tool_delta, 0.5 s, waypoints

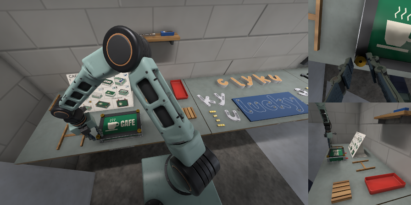R -343 601 239, 1 100 0, 82 -1 58, 33. Base. Head -8 50. Camera 691, 0 77 64, 100 0 0

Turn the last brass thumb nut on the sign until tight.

R500501500500501381500 B500500500
